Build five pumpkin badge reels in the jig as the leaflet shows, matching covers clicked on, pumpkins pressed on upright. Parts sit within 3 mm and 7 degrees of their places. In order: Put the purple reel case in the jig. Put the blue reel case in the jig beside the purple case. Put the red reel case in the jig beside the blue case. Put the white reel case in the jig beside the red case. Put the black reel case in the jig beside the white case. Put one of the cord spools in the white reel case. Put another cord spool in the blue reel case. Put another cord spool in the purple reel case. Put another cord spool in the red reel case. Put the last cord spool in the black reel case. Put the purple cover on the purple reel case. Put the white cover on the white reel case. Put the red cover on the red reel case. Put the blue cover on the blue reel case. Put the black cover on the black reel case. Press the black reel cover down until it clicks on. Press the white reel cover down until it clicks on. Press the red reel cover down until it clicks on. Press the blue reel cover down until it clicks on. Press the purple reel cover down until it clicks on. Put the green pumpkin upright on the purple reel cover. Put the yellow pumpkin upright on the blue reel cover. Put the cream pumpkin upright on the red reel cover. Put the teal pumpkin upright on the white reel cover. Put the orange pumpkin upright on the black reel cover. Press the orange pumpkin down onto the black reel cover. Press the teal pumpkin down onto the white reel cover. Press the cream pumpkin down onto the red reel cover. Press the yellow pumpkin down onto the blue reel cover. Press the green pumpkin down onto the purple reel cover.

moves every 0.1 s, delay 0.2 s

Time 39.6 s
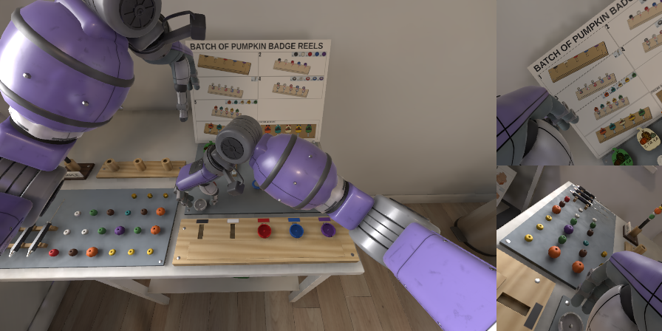C550 R467615315501600500400501505041t515519624i523574625m506575625r490541566e554584283 L466564347500600499500499400096t515512623i521394624m504394625r487393622e416561290 E500550

hold
R501505501500501501500
R501509501
R501510500
R500507500
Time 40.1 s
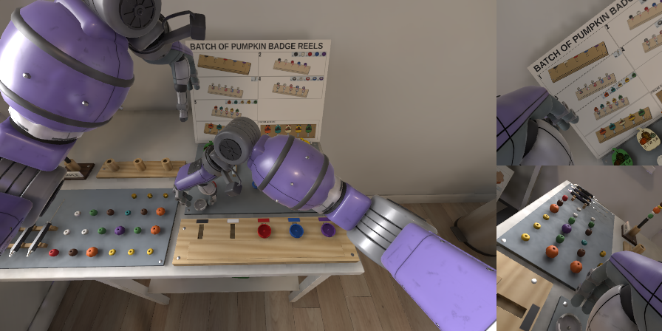C550 R467616316500600500400500506041t515519624i523574625m506575625r490541566e553584282 L466564347500600499500499400096t515512623i521394624m504394625r487393622e416562290 E500550

R500504500
hold
hold
Rt500503500i500498500m500497500
Rt500505500i500495500m500495500
Rt500505500m500495500
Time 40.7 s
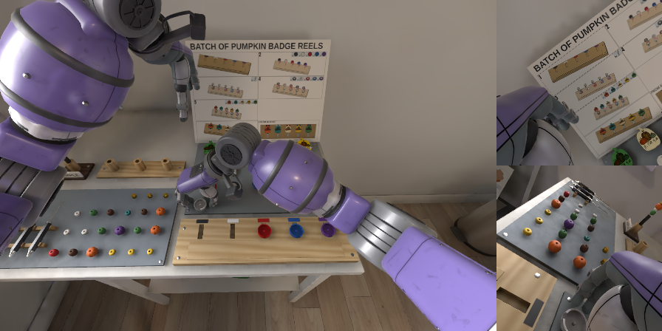C550 R467618316500600500400500506041t515519624i523574625m506575625r490541566e553585281 L466564347500600499500499400096t515512623i521394624m504394625r487393622e416562290 E500550

Rt500505500i500495500m500495500
Rt500504500i500495500m500495500
Rt500504500i500495500m500495500
Rt500499500i501500500m500495500
Rt500503499i500499499m500499499
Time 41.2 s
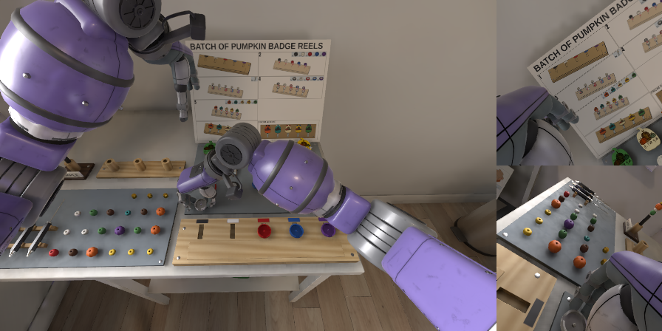C550 R467618316500600500400500506027t515525625i523568626m506567626r490541566e553585281 L466564347500600499500499400096t515512623i521394624m504394625r487393622e416562290 E500550

Rt500506499i500498500r500500498
R500495500t500507499i499497500m500499499r500500497
R500490500
R501488499t500504499r500500497
R504489496i500497499r500501498
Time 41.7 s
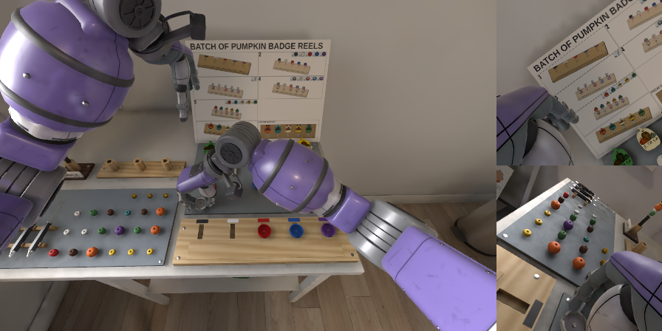C550 R467617316500600500400500506026t515526625i524567626m506567625r490541564e553585282 L466564347500600499500499400096t515512623i521394624m504394625r487393622e416562290 E500550

R514493488499499500500e517498497
R526498479499497500500
R536500470500497500500
R538501467500497500500
R536501469499497500500
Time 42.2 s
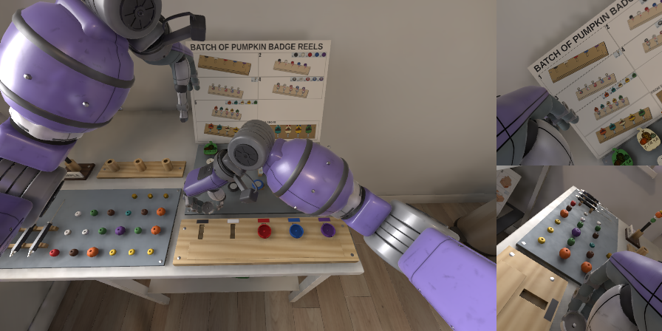C550 R474614309500600500400500504026t515525624i524566625m506566625r490541561e560585281 L466564347500600499500499400096t515512623i521394624m504394625r487393622e416562290 E500550

R528501475499496500500
R516501486
hold
hold
hold
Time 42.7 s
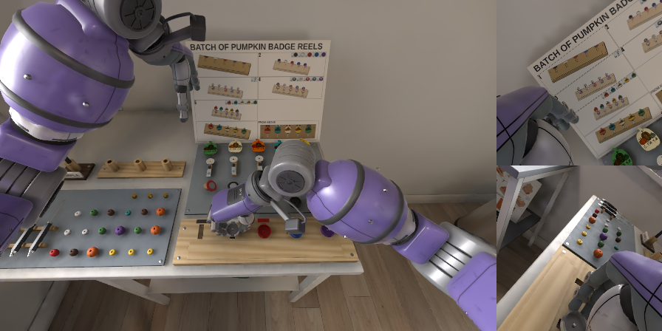C550 R488614297500600500400500499026t515525624i524566625m506566625r490541561e577586271 L466564347500600499500499400096t515512623i521394624m504394625r487393622e416562290 E500550

R499503500498501500500
R498505501498502500500
R498505501
R499505500
hold
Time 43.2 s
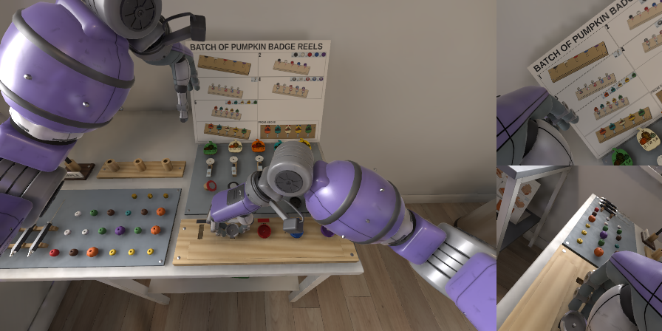C550 R488615297500600498400500501026t515525624i524566625m506566625r490541561e576587271 L466564347500600499500499400096t515512623i521394624m504394625r487393622e416562290 E500550

hold
hold
hold
R500500500499500500500t501504500i500498500m500499500
Rt500501500i500499500
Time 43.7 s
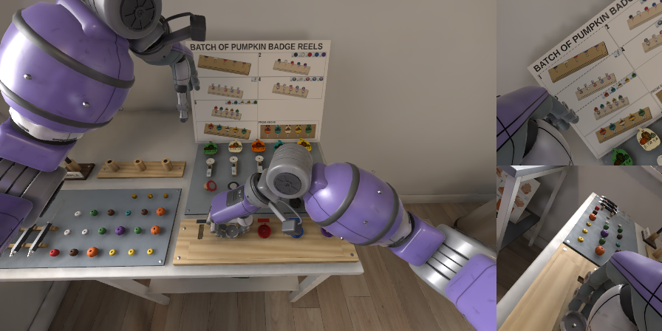C550 R487616297500600498400500501026t515525624i524566625m506566625r490541561e576587271 L466564347500600499500499400096t515512623i521394624m504394625r487393622e416562290 E500550

Rt500499500i500501500m500501500
R500499500t500499500
R500496500t500498500i500502500m500502500
R500493501t500497500i500503500m500503500
R501492501t500494500i500507500m500507500r500500501
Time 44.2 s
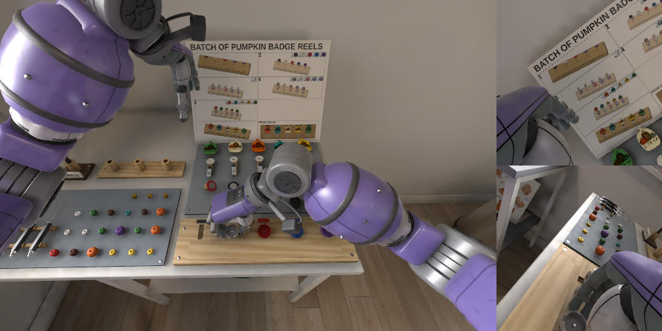C550 R487616297500600497400500501029t515524625i524567626m506567625r490541561e576587271 L466564347500600499500499400096t515512623i521394624m504394625r487393622e416562290 E500550

R505492502t500496500r500499503
R515496508501501500500r500499503
R526499514r500499503
R536501518
R541500520
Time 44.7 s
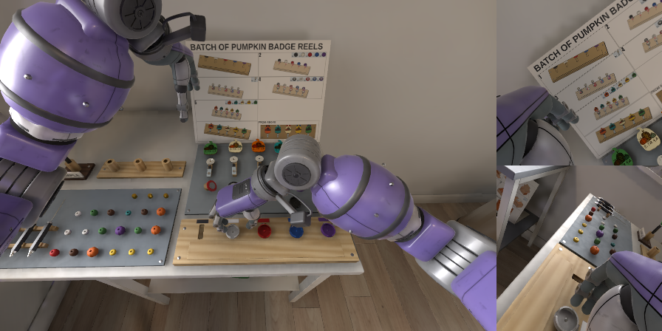C550 R492613299500600498400500501041t515519625i524575626m506574625r490541564e578585271 L466564347500600499500499400096t515512623i521394624m504394625r487393622e416562290 E500550

R542500521501500499500r500500501
R542500521
R542500521
R542501521500501500500
R537504519
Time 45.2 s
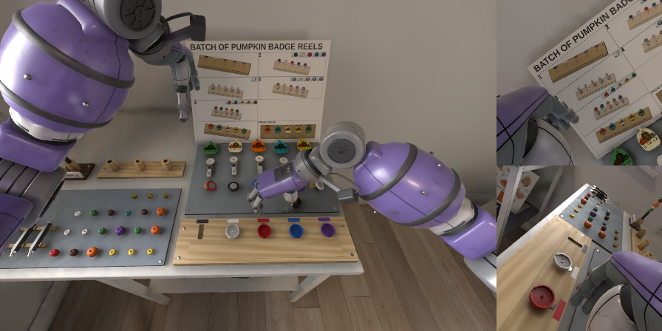C550 R513613310500600499400500502041t515519625i524575626m506575625r490540566e591579267 L466564347500600499500499400096t515512623i521394624m504394625r487393622e416562290 E500550

R528506514
R516505508501500499500
R506502503
hold
hold
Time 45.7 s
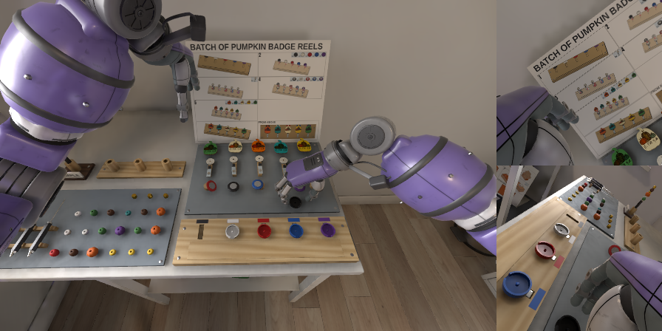C550 R528615317500600500400500502041t515519625i524575626m506575625r490540566e597575263 L466564347500600499500499400096t515512623i521394624m504394625r487393622e416562290 E500550

R499505500
R499509500
R499510500
R500508500
hold
R500502500
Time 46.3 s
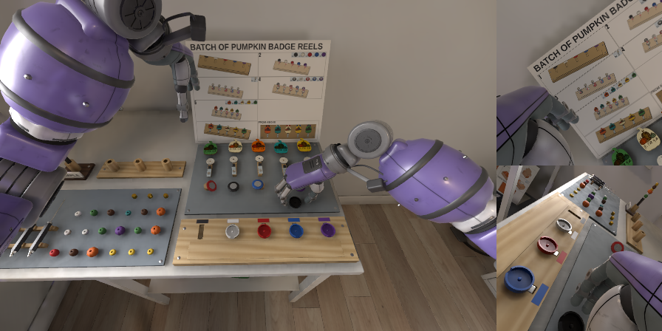C550 R528617317501600500400501502041t515519625i524575626m506575625r490540566e597576263 L466564347500600499500499400096t515512623i521394624m504394625r487393622e416562290 E500550

hold
hold
Rt500504500i500496500m500497500
Rt500506500i500494500m500495500
Rt500506500m500495500
Rt500505500i500494500m500495500
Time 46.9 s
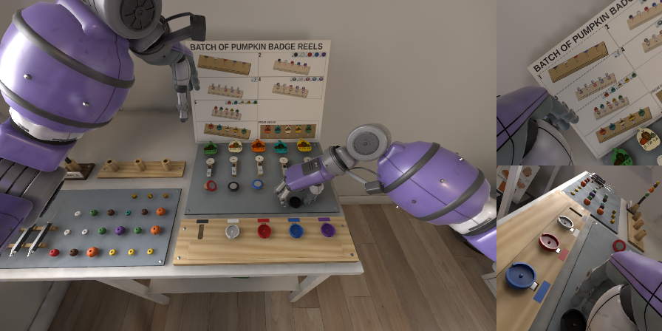C550 R528619317501600500400501502037t515520625i524573626m506573625r490540566e597576263 L466564347500600499500499400096t515512623i521394624m504394625r487393622e416562290 E500550

Rt500505500i500494500m500495500
Rt500505500i500494500m500495500
Rt500500499i499499500m500494500
Rt501505499i499497499m500498499
R500499500t501507498i499496499r500500498
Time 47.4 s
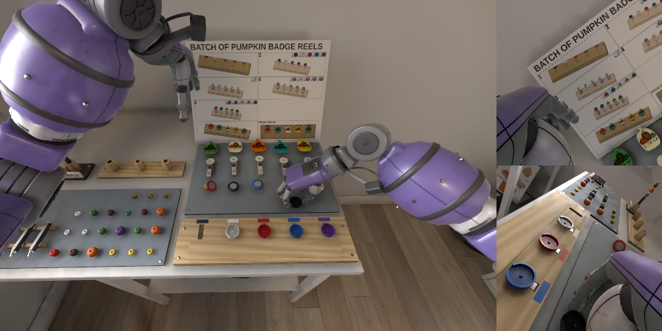C550 R528619317501600500400501502026t515525625i525566626m506566626r490540566e597576263 L466564347500600499500499400096t515512623i521394624m504394625r487393622e416562290 E500550

R500493500m500500499r500500497
R500487500i500497499
R499484500r500500497
R495486498
R482492494
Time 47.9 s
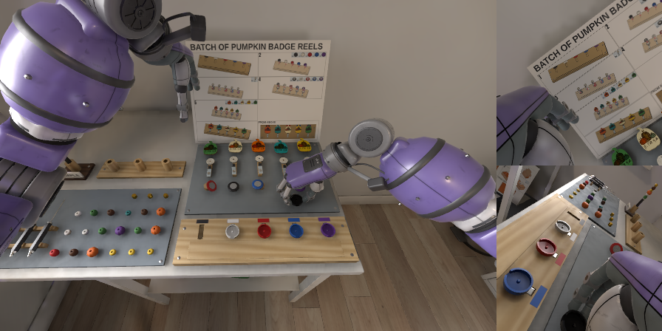C550 R528615317501600500400501502026t515526624i524566626m506566626r490540563e597575263 L466564347500600499500499400096t515512623i521394624m504394625r487393622e416562290 E500550

R468498489
R458500485
R453500483500499500500
R451500483
R450500483500499501500t500505499i499496499m500498499r500501499
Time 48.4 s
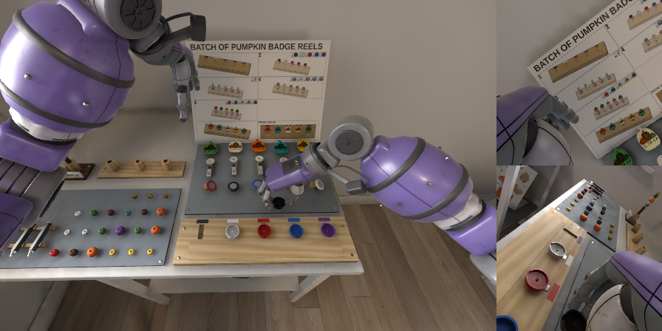C550 R513612312501600500400501502025t515526624i525566626m506567626r490540561e592578267 L466564347500600499500499400096t515512623i521394624m504394625r487393622e416562290 E500550

R450500482500499501500
R449500482
R450500482500499500500
R452500483
R457503485
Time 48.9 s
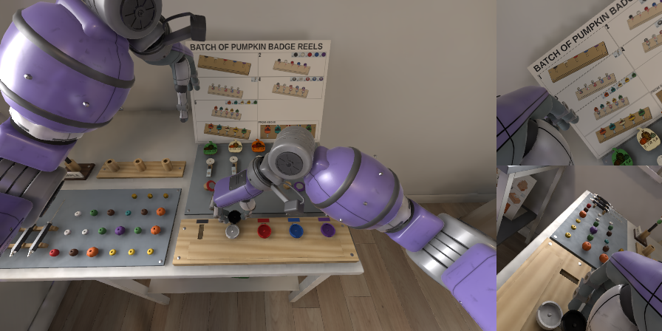C550 R486612303501600500400501500026t515526624i524566626m506566625r490541560e575585274 L466564347500600499500499400096t515512623i521394624m504394625r487393622e416562290 E500550

R466505487500499501500
R482504493
R493502497
hold
hold
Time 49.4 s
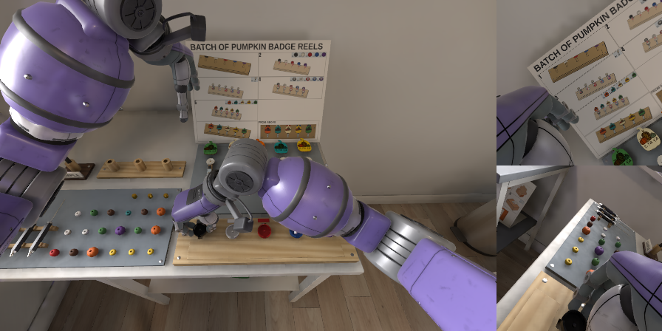C550 R469614297500600499400500499026t515526624i524566626m506566625r490541560e560588277 L466564347500600499500499400096t515512623i521394624m504394625r487393622e416562290 E500550

hold
hold
R501500501
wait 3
R500503500499501500500
R500505499
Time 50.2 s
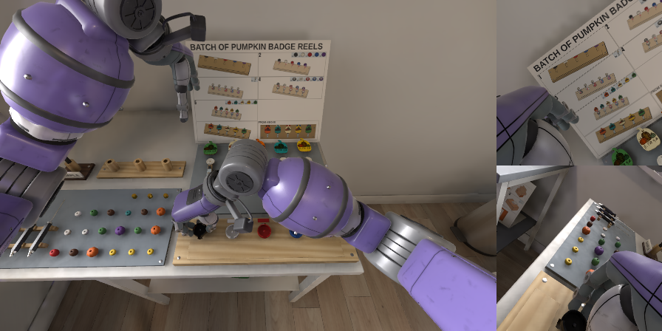C550 R469614297500600500400500499026t515526624i524566626m506566625r490541560e560588277 L466564347500600499500499400096t515512623i521394624m504394625r487393622e416562290 E500550

R500506499499501500500
R500505500
hold
hold
hold
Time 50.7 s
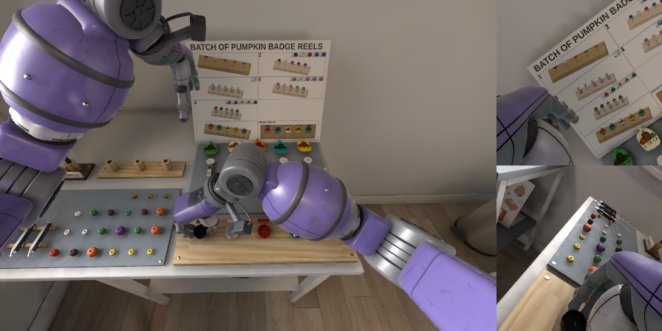C550 R469616297500600498400500500026t515526624i524566626m506566625r490541560e560589276 L466564347500600499500499400096t515512623i521394624m504394625r487393622e416562290 E500550

Rt500503500i500498500m500499500
R500500500499500500500t500499500i500499500m500499500
Ri500501500m500501500
R500499500501500500500t500498500i500502500m500502500
R500496500t500498500i500503500m500503500
R500493500t500497500i500503500m500503500
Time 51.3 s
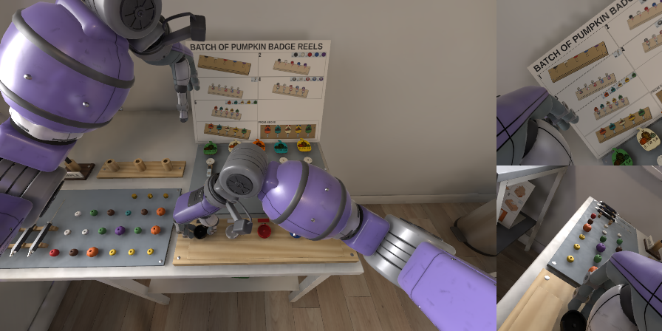C550 R469616297500600497400500500027t514524625i524567626m506567625r490541560e560589276 L466564347500600499500499400096t515512623i521394624m504394625r487393622e416562290 E500550

R500492500t500495500i500507500m500506500r500499502
R500492500i499505500r500499504
Rr500499504
Rt501499500r500500503
Rr500500502
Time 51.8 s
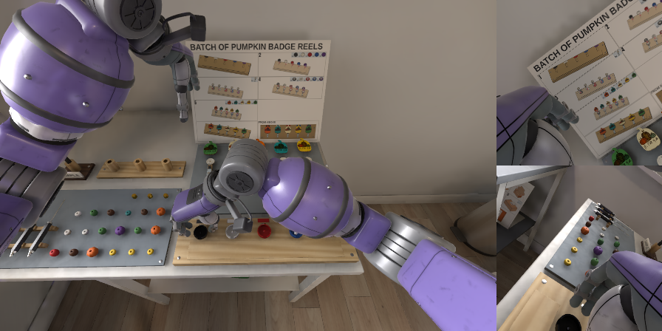C550 R469613297500600499400500500039t514520625i524574626m506573625r490540562e560588277 L466564347500600499500499400096t515512623i521394624m504394625r487393622e416562290 E500550

hold
R500500502t500504500i500495500m500497500
R500498515t500506500i500493500m500495500
R499497530i500493500m500495500
R499498541t500505500m500495500
R499499545t500501499i500497499m500499499
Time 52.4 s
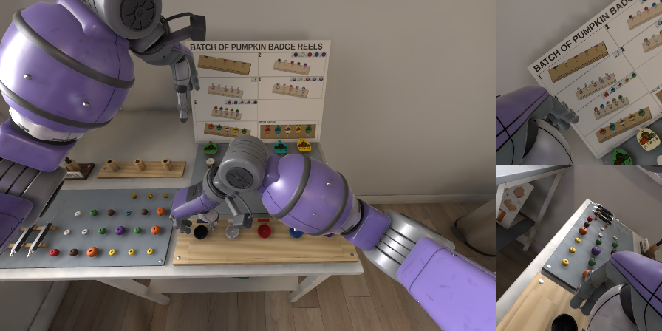C550 R469613299500600499400500500034t515522625i524571626m506572625r490540566e559587278 L466564347500600499500499400096t515512623i521394624m504394625r487393622e416562290 E500550

R499499548501500500500t500504499i500497499m500498499r500500498
R499500548t499500500i500499500r500500501
R499500549501499500500t500503500i500498500m500498500r500500499
R499500547i500499500r500501498
R499500541t500503499m500499500r500500497
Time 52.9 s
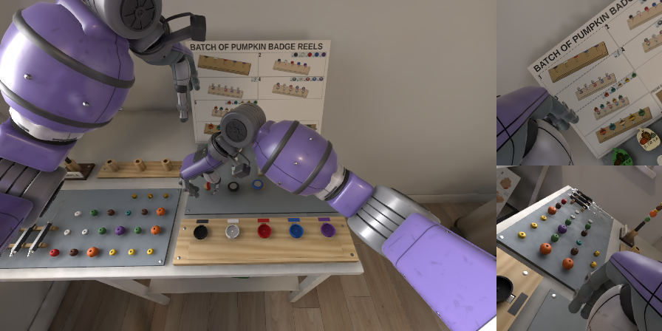C550 R469612323500600498400500500024t515527624i523565625m506567625r490540565e552580286 L466564347500600499500499400096t515512623i521394624m504394625r487393622e416562290 E500550

R500501532t500499500i500502500m500500501r500500502
R500501519t500499501
hold
hold
R500500500501500500500
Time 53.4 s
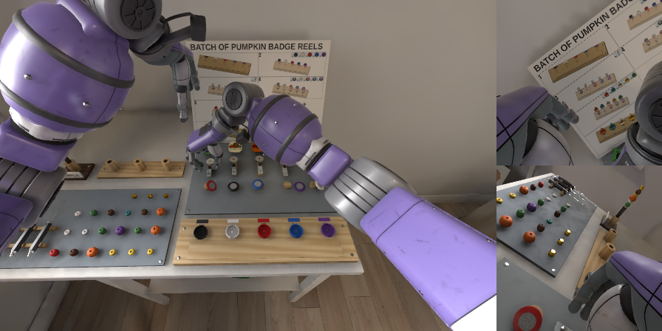C550 R469612342500600498400500499023t515528624i523565625m506566625r490540566e542571292 L466564347500600499500499400096t515512623i521394624m504394625r487393622e416562290 E500550

R500501500
R501508500501500500500
R501515500502500499500
R501516500
R500513500
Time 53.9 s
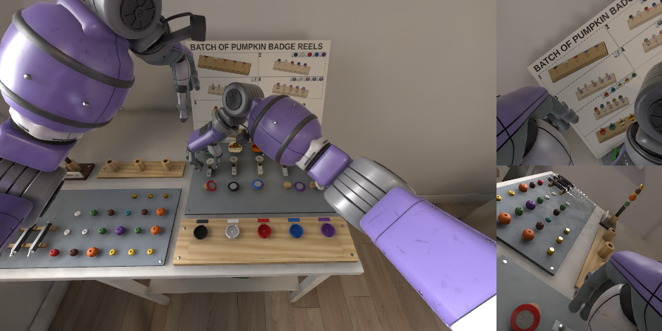C550 R469613342500600500400500499023t515528625i523566625m506566626r490540566e542572292 L466564347500600499500499400096t515512623i521394624m504394625r487393622e416562290 E500550

hold
hold
R500500500
hold
Rt500504500i500497500m500497500
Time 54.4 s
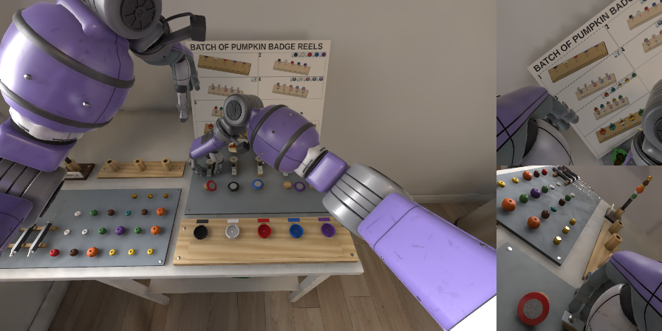C550 R469619342501600501400501499023t515528625i523566625m506566626r490540566e542574291 L466564347500600499500499400096t515512623i521394624m504394625r487393622e416562290 E500550

Rt500506500i500495500m500494500
Rt500506500i500495500
Rt500506500i500495500m500494500
Rt500505500i500495500m500494500
Rt500505500i500499500m500499500
Rt500503499i500498499m500497498
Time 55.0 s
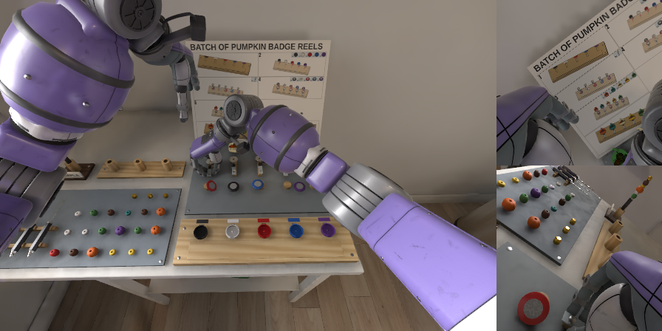C550 R469619342501600501400501499010t515535625i524561626m506560626r490540566e542574291 L466564347500600499500499400096t515512623i521394624m504394625r487393622e416562290 E500550

Rt500507497i499497498m500496497r500500498
R500499500i499496499r500500497
R500493500t500505498
R500486499r500500497
R501483492m500496499r500500497
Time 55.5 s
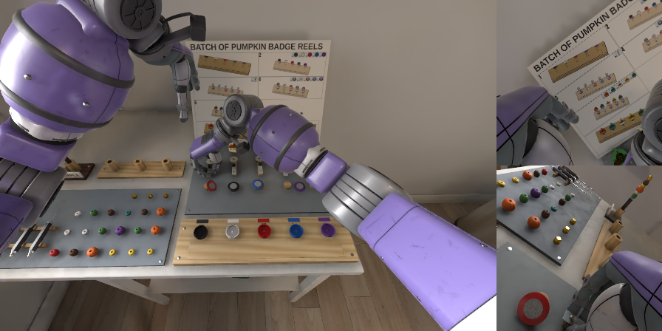C550 R469619342501600501400501499008t515537624i523560626m506560626r490540564e542574291 L466564347500600499500499400096t515512623i521394624m504394625r487393622e416562290 E500550

R501485483r500500497e515502500
R501491472498500500500t500497501i501499500m500501501r500500504
R501497463496500500500t500499502i501497501m500497501
R501501455496499500500t500500502
R501501450496499500500t500503500i500495500m500496500
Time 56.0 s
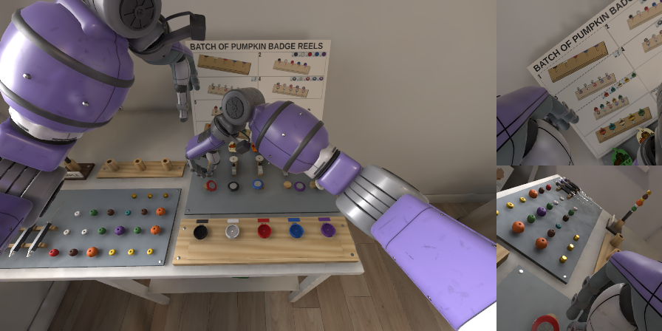C550 R469611333501600500400501499001t515540623i523556625m506556625r490540563e547574291 L466564347500600499500499400096t515512623i521394624m504394625r487393622e416562290 E500550

R501500446495500501500i499497499m500499499
R501500451496500500500t500507498i499495499m500497499r500500498
R501501472i499497499r500500497
R500501491498500500500r500500497
R500500500t500503499r500500497
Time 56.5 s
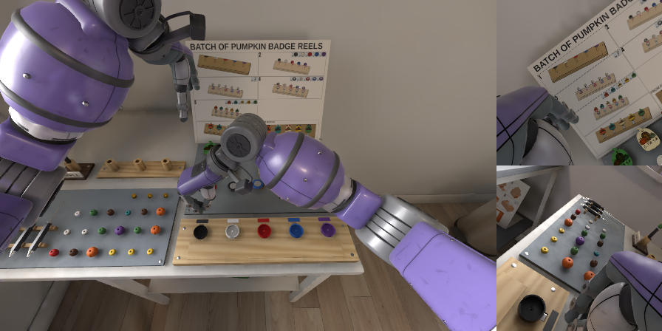C550 R470612308501600494400501499000t515542624i524552626m506552625r490541565e556583283 L466564347500600499500499400096t515512623i521394624m504394625r487393622e416562290 E500550

hold
R501499507501500500500t500502499i500499499m500499499
R503498520502500500500t500496500i500505500m500505500r500500501
R505497534502500500500t500489500i501510500m500512500r500500504
R506496543t500486501i501510500m500513501r500500505
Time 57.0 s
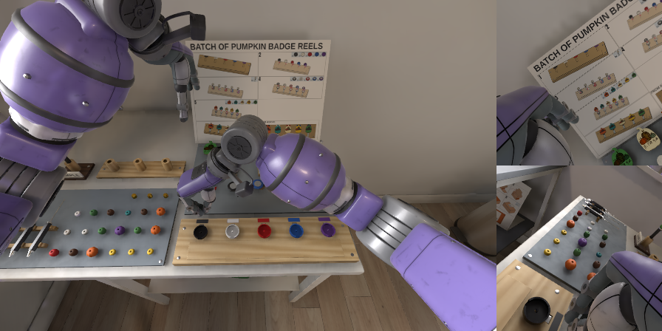C550 R470612309501600494400501499000t515542624i524552625m506552625r490541561e557584282 L466564347500600499500499400096t515512623i521394624m504394625r487393622e416562290 E500550

R506495547502500500500t500489500i500510500
R506495547
R506495548503500500500
R507495548m500501500
R506495545503500500500
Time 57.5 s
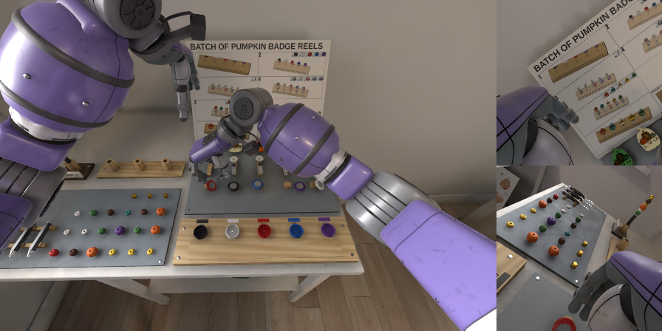C550 R473609333501600496400501499022t515528624i524565625m506565626r490541566e552576289 L466564347500600499500499400096t515512623i521394624m504394625r487393622e416562290 E500550

R505496539
R504497526502500500500
R502498513
hold
R500501500501500500500
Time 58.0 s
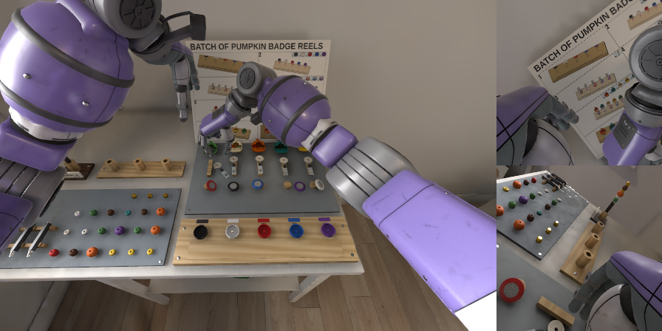C550 R476607352500600499400500498023t515528624i524566625m506566626r490541566e542565296 L466564347500600499500499400096t515512623i521394624m504394625r487393622e416562290 E500550

hold
hold
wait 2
R499500500
hold
hold
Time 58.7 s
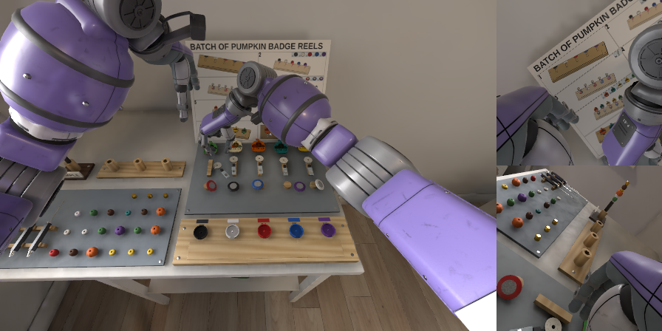C550 R476607352500600500400500498023t515528624i524566625m506566626r490541566e542564296 L466564347500600499500499400096t515512623i521394624m504394625r487393622e416562290 E500550

hold
R511506493500506500500
R522513486500512500500
R528517483500515500500
R524514485500514500500
R513508491500508501500
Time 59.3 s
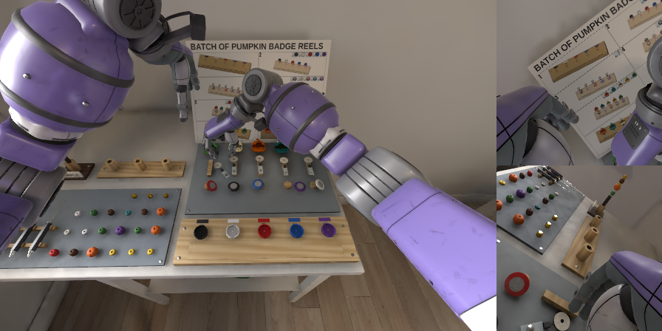C550 R480610349501600500400500507023t515528624i524566625m506566626r490541566e549570293 L466564347500600499500499400096t515512623i521394624m504394625r487393622e416562290 E500550

hold
hold
hold
R501506500499500499500
R501512500
